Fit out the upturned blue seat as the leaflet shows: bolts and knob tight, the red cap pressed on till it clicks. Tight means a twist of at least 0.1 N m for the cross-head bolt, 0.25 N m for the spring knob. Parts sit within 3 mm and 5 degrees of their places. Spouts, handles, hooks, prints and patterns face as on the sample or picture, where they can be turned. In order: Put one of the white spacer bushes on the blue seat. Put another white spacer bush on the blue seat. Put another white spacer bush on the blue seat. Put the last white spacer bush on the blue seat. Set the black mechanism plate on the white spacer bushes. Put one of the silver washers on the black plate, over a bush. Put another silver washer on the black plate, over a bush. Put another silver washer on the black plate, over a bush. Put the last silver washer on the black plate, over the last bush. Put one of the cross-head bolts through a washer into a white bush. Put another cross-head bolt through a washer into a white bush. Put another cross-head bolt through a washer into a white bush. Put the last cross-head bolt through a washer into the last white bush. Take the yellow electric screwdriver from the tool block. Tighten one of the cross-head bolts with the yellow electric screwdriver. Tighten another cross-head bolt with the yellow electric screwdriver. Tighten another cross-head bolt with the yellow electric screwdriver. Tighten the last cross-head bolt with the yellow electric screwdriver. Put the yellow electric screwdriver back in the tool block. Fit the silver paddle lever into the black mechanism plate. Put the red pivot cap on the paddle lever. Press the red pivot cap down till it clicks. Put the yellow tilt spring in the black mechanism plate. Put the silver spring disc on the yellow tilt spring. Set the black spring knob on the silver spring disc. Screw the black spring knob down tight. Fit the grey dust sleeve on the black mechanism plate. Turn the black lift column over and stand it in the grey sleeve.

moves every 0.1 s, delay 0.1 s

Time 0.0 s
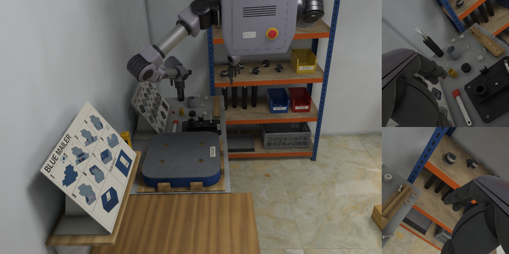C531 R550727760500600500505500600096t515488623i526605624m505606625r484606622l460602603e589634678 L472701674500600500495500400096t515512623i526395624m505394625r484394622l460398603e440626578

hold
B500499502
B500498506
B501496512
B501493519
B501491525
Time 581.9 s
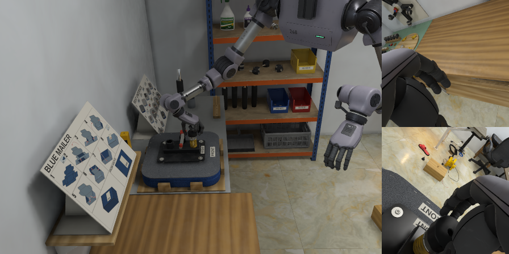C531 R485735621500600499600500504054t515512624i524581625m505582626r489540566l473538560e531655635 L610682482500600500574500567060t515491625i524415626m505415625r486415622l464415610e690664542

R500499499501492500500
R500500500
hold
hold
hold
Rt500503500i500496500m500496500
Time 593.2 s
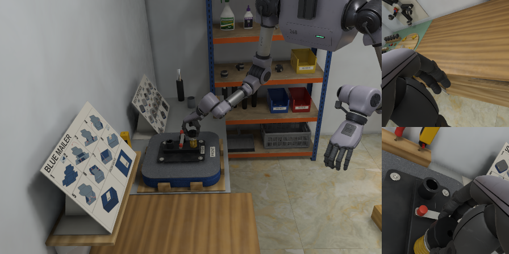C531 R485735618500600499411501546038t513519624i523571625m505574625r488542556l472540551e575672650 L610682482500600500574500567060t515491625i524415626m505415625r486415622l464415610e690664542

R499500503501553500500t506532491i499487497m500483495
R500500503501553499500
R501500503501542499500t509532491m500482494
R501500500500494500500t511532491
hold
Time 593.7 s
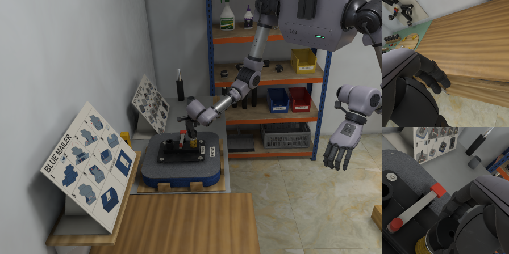C531 R483735619500600500480500598038t508520624i523570625m505575626r488543555l472540551e559669632 L609682482500600500574500567060t515491625i524415626m505415625r486415622l464415610e690664542

hold
hold
hold
R499500500500502500500
R500500500500505500500t507540484i499482494m500479492
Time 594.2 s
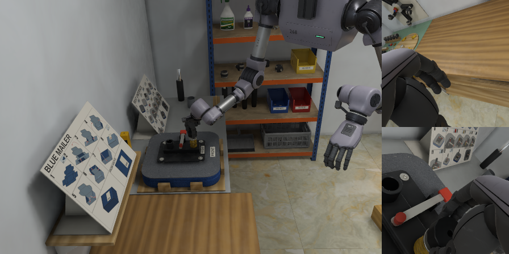C531 R484735619500600499463500593038t514519624i523571625m505574626r488543555l472540551e563670635 L610682482500600500574500567060t515491625i524415626m505415625r486415622l464415610e690664541

R500500500501508500500t507543483i498481494m500478492
R500500500501509500500t508543483
R500499501500508500500m500477491
R501500501500506500500
R501500501t512543483
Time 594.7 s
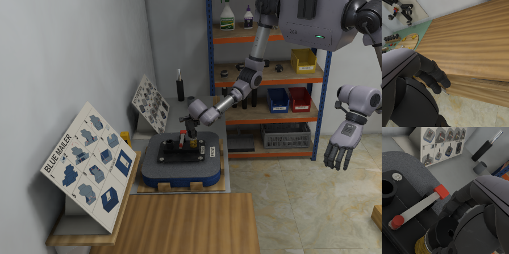C531 R484735619499600500474500597038t511520624i523570625m505575626r488543555l472540551e561669633 L610682482500600500574500567060t515491625i524415626m505415625r486415622l464415610e690664541

R501500501500503499500
hold
hold
Rt511533490i499486496m500482494
R501500501500501500500t504512498i500495499m500493498
Rt500499500i500501500m500500501
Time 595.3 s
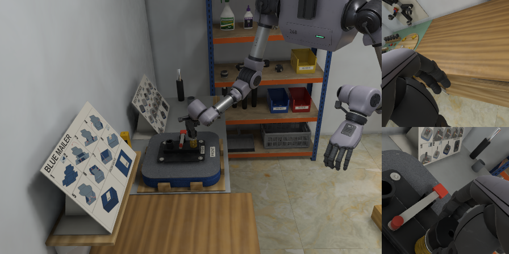C531 R484735619500600500476500597038t510520624i523570625m505575626r488543555l472540551e560669633 L610682482500600500574500567060t515491625i524415626m505415625r486415622l464415610e690664541

R501500501500500500500m500501500
R502500500500499500500i500501500
R501500500500496500500t501501500i500501500m500501500
R501500500500486500500t500498500i500503500m500503500
R501500499500476500500t502494499i501507500m500506499r500499503l500499502
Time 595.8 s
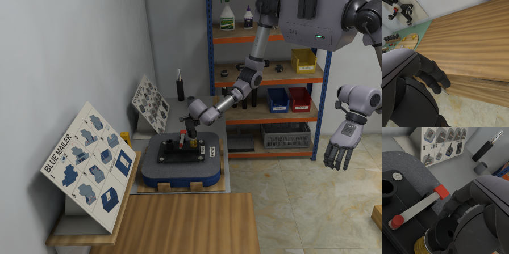C531 R484735619500600499471500596043t510517624i523573625m505577626r488543555l472540551e561669634 L610682482500600500574500567060t515491625i524415626m505415625r486415622l464415610e690664541

R501501499500465500500t504491499i501510500m500508499r500497506l500499504
R500500499500458500500t504495500i501507500m500505499r500498507l500499504
R501500500500454500500t503499501m500502500r500498506l500499505
R502500499500454501500m500499500r500500505l500499504
R502500499499453501500m500498500r500500503l500499504
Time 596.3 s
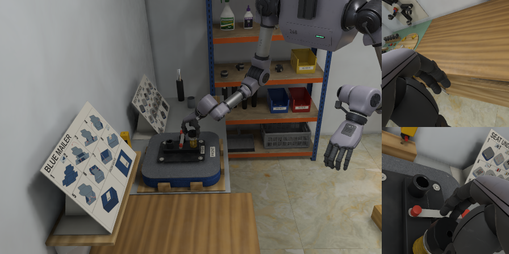C531 R484735619501600500416501554058t514510624i524582625m505585625r489540563l473539557e573672646 L610682482500600500574500567060t515491625i524415626m505415625r486415622l464415610e690664541

R502499499499453500500r500500502
R501499500499453500500
R501499500499454500500
R502500501499453500500
R501500501499455500500
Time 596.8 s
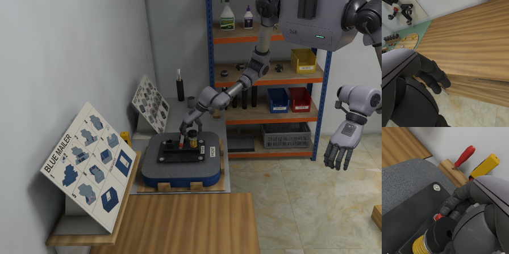C531 R485735619501600501404501471057t515511625i524582625m505583625r489540566l473538560e576669666 L610682482500600501574500567060t515491625i524415626m505415625r486415622l464415610e690663541

R501499500499457500500
R501499500499462500500
R500499500499478500500
R499499500499491499500
hold
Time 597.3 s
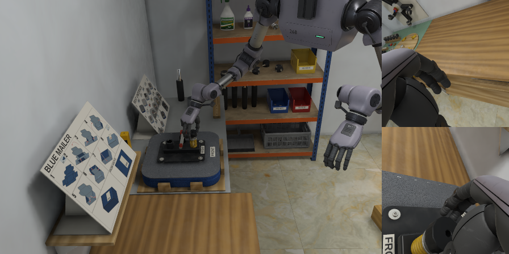C531 R486735619499600500438500421057t515511625i524582625m505583625r489540566l473538560e566663679 L610682482500600500574500567060t515491625i524415626m505415625r486415622l464415610e690663541

R500500500
R500499500
R500494500
R500488500
R500479500
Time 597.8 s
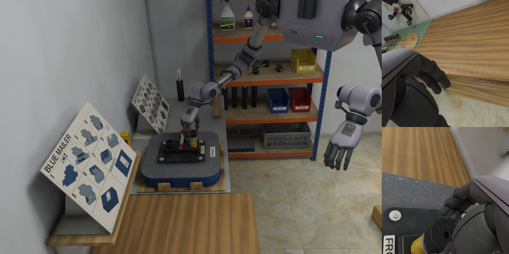C531 R486734619500600500439500421057t515511625i524582625m505583625r489540566l473538560e565662680 L610682482500600500574500567060t515491625i524415626m505415625r486415622l464415610e690664541

R500471501500501500500
R497464506500502500500
R494463513500505500500
R486475528500510500500
R479492542500515500500
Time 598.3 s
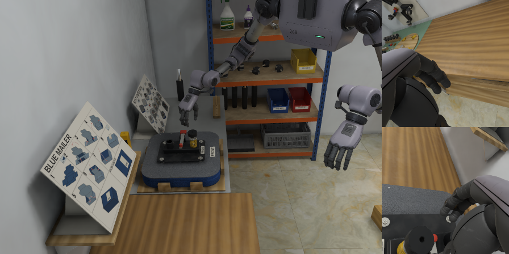C531 R485718621500600500436500423057t515511625i524582625m505583625r489540566l473538560e561655691 L610682482500600500574500567060t515491625i524415626m505415625r486415622l464415610e690663541

R475500549500518500500
R475500548500518500500
R477500545500517500500
R480500540500515500500
R485501532500512500500
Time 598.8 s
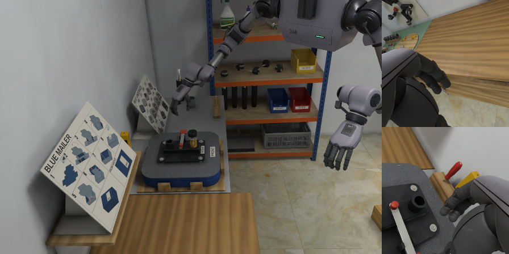C531 R472716648501600500414500449057t515511625i524582625m505583625r489540566l473538560e553638706 L610682482500600501574500567060t515491625i524415626m505415625r486415622l464415610e690663541

R488501524500509500500
R493500513
hold
hold
hold
R500500500 B498497497
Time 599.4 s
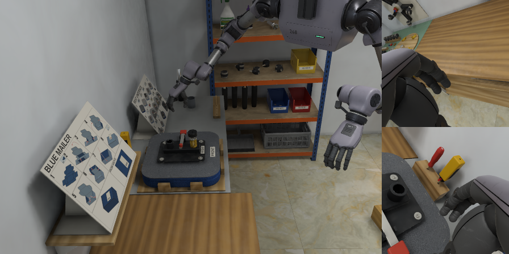C531 R468716657501600500409500458057t515511625i524582625m505583625r489540566l473538560e550632709 L610682482500600500574500567060t515491625i524415626m505415625r486415622l464415610e690664541

B492489490
B483478479
B473468468
B466460460
B462454455
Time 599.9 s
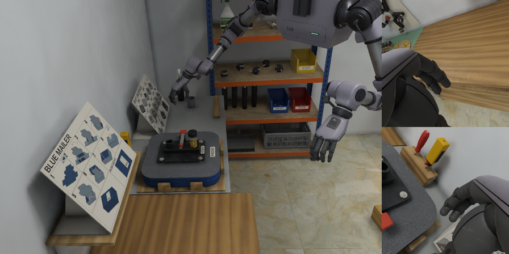C531 R471716681501600500407500465057t515511625i524582625m505583625r489540566l473538560e556632724 L600682496500600500579500561060t515491625i524415626m505415625r486415622l464415610e686663548

B462453454
B463456456
B467460460
B473468467
B481476476
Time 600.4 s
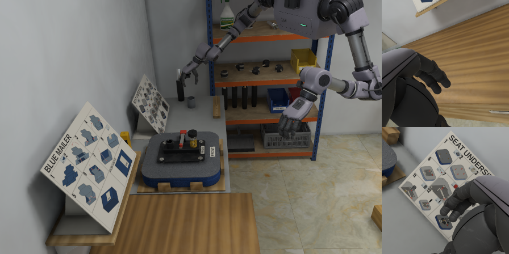C531 R485716736501600499402500480057t515511625i524582625m505583625r489540566l473538560e576632765 L583682533500600500588500548060t515491625i524415626m505415625r486415622l464415610e675664571

B490488488
hold
hold
hold
hold
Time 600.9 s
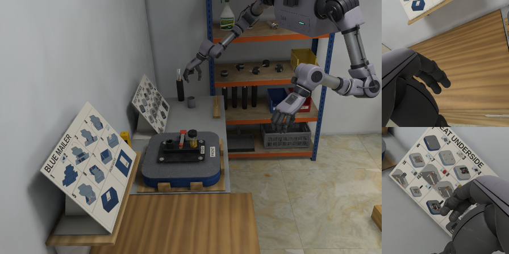C531 R489716746500600499401500483057t515511625i524582625m505583625r489540566l473538560e582632775 L580682540500600500589500545060t515491625i524415626m505415625r486415622l464415610e673664577

hold
hold
R500501500 L500501500
R500505500e500505500 L500505500e500505500
R500512500e500512500 L500512500e500513500
R500520500e500520499 L500520500e500519501
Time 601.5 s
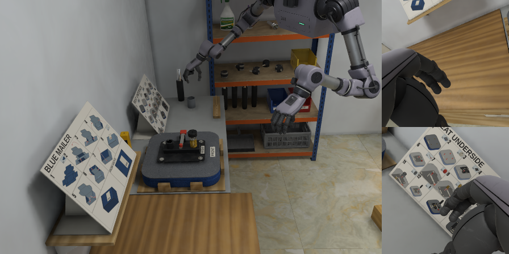C531 R489718746500600500401500483057t515511625i524582625m505583625r489540566l473538560e582633775 L580684540500600500589500545060t515491625i524415626m505415625r486415622l464415610e673664577

R500525500e502527496 L500525500e500522503
R500525500e502527497 L500525500e500522503
R500523500e501524498 L500523500e500521502
R500519500e500519500 L500519500e500520500
R500519500e500519501 L500519500e500520499
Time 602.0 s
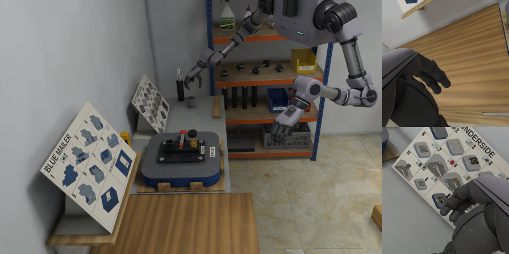C531 R489730746500600499401500483057t515511625i524582625m505583625r489540566l473538560e583645774 L580696540500600500589500545060t515491625i524415626m505415625r486415622l464415610e673675578

R500520500e500520501 L500519500e500521499
R500520500e499519501 L500519500e500521499
R500516500e498514504 L500516500e500520496
R500508500e497506505 L500508500e500513496
hold
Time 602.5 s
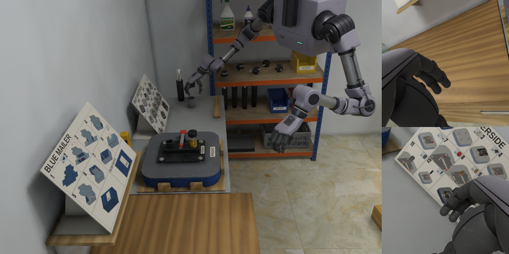C531 R489740747500600500401500483057t515511625i524582625m505583625r489540566l473538560e583655775 L580706541500600500589500545060t515491625i524415626m505415625r486415622l464415610e673686577

hold
hold
hold
R497500511500504500500t500499500i500501500m500501500 L500501500
R495500524500508500500t500496500i500505500m500504500
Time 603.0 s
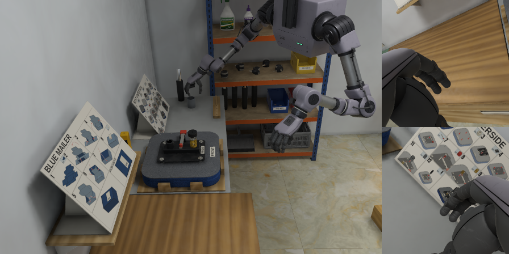C531 R489740747500600499401500484057t515511625i524582625m505583625r489540566l473538560e582655775 L580705540500600500589500545060t515491625i524415626m505415625r486415622l464415610e673687577

R493500536500512500500t500492500i501508500m500508500
R492502542501514500500t500491500i501509500m500508500
R490508547501516500500t500494500m500506500
R489515549500517501500
R490524545500516501500
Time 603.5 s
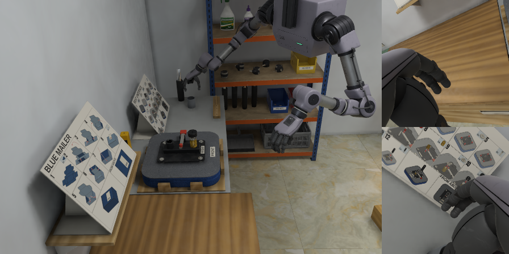C531 R485742768501600500400501509075t515502625i525592625m505592625r489540566l473538560e580652777 L580706541500600500589500545060t515491625i524415626m505415625r486415622l464415610e673687577

R492531538501513500500
R494531530501510500500
R495527523501508500500
R497519516501506500500
R498513510501504500500
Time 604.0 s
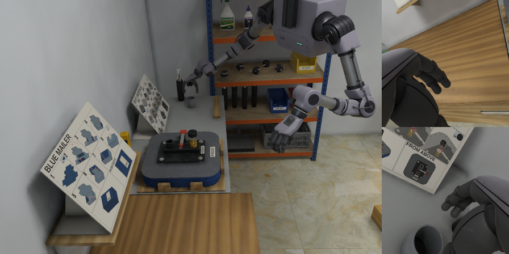C531 R482756786500600500404500529076t515501625i525593625m505592625r489540566l473538560e576666766 L580706540500600500589500545060t515491625i524415626m505415625r486415622l464415610e673687577

R499507505
R499503501
hold
hold
hold
hold
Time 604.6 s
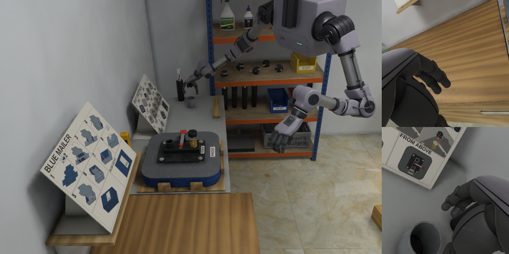C531 R482758788500600500405500531076t515501625i525593625m505592625r489540566l473538560e573669762 L580706540500600500589500545060t515491625i524415626m505415625r486415622l464415610e673687577

R500500499
hold
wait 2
R499506499t500502500i500496500m500496500
R499512497t500503500i500497500m500498500
R499518495499500501500t501518500i499490500m500491499r500500498l500500498
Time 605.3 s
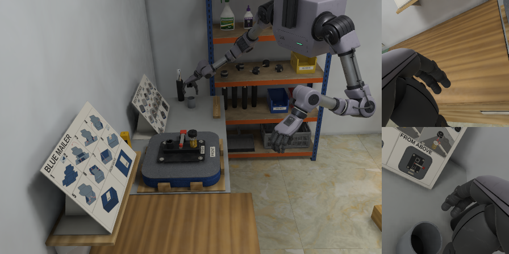C531 R482758788500600500405500531076t515501625i525592625m505592625r489540566l473538560e573670761 L580706540500600500589500545060t515491625i524415626m505415625r486415622l464415610e673687577

R499522496t500501500i500499500m500499500r500500501l500499500
R499522497t500505500i500497500m500497500r500500501
R499520498t500493499i500503500m500503500r500500501l500500501
R500514500i500502500m500502500
R500507500
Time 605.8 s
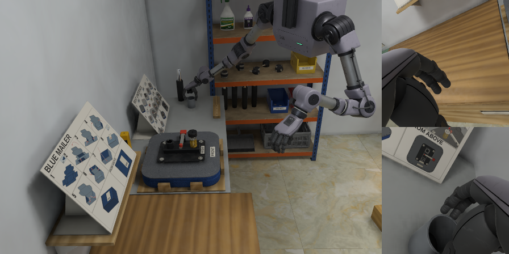C531 R481769786499600499405500531063t515509625i524586625m505587625r489540566l473537559e565676750 L580706540500600500589500545060t515491625i524415626m505415625r486415622l464415610e673687577

R500503500
hold
hold
hold
Rt500505500i500496500m500496500
Rt500507500i499494500m500495500
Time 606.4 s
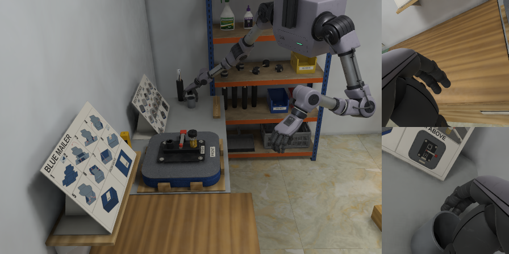C531 R481772786499600500405500531069t515505624i524588625m505589625r489540566l473538559e563676748 L580706540500600500589500545060t515491625i524415626m505415625r486415622l464415610e673687577

Rt500507500m500495500
Rt500506500i499495500m500495500
Rt500505500i500495500m500495500
Rt500504500i500495500m500495500
Rt500499500i500495500m500501500
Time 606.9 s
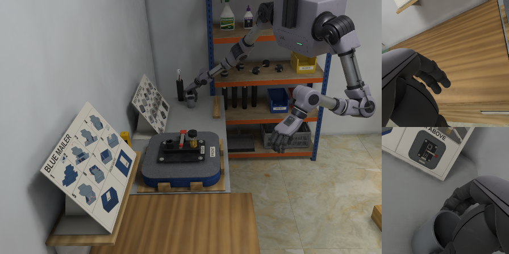C531 R481772786499600500405500531054t515513624i524581625m505582625r489540566l473538559e563676748 L580706540500600500589500545060t515491625i524415626m505415625r486415622l464415610e673687577

Rt500505500i500498500m500498500
Rt501513499i500496500m500495499r500500497l500500498
Rt501522497i499493499m500490498
Ri499491499r500500497l500500497
Rt501521497i499489499m500489498r500500497
Rr500500497l500500498
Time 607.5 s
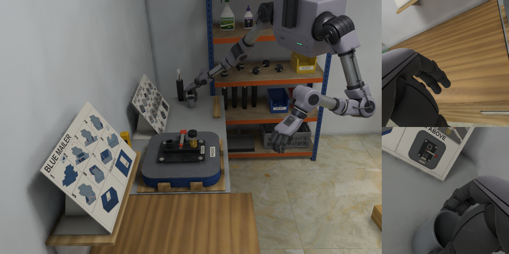C531 R481772786499600500405500531050t515515624i523579625m505581625r489540563l473538557e563676748 L580706540500600500589500545060t515491625i524415626m505415625r486415622l464415610e673687577

Rr500500497l500500498
Rr500500497l500500498
hold
Rt502521496r500501497l500501498
hold
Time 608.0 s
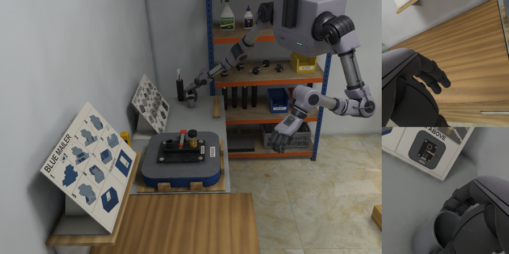C531 R481772786499600500405500531050t514515624i523579626m505581625r489540559l473538554e563676748 L580706540500600500589500545060t515491625i524415626m505415625r486415622l464415610e673687577

R500497501
R500490500r500501499l500501498
R500484497500499500500
R499480490500498500500
R496480477500497500500
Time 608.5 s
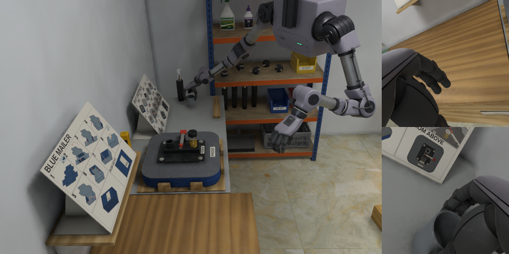C531 R481768785500600500405500530050t515515624i523579626m505581625r488542556l472539552e567675752 L580706540500600500589500545060t515491625i524415626m505415625r486415622l464415610e673687577

R494483463500495500500
R493487453500494500500
R493488450500493500500
R492487448499493500500
R492487449499493500500
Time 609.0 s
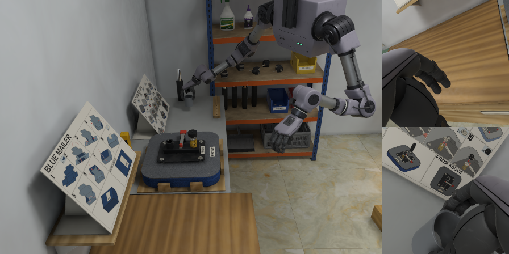C531 R477759766500600500402499522050t515515624i523579626m505581625r488542556l472539551e575675755 L580706540500600500589500545060t515491625i524415626m505415625r486415622l464415610e673687577

R492487449499492500500
R492488450500492500500
R492487449500493500500
R492487449500493500500
R492488450500493500500
